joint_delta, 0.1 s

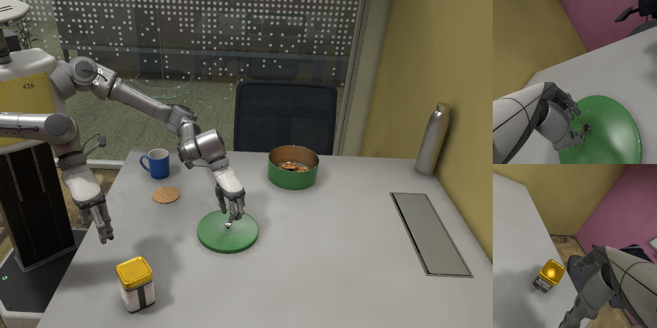R joints 105 40 -92 83 -107 69 -101, 702 -30 231, 1 0 -100, 99 -15 1, 104, tips 9 -10 133, 25 108 136, 7 112 135, -11 44 71. L joints 39 49 -31 94 41 -70 33, 742 361 75, 2 1 -100, -100 5 -2, 30, tips 15 -27 134, 25 -74 135, 6 -74 135, -11 -44 72. Torso joints 633. Camera 1502 -314 906, -60 59 -53, 69 73 3

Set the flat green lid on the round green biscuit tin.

Rt500500500i500504499m500500500r500500500 L493492495485495519491501t500500500i500500500m500500500r500500500
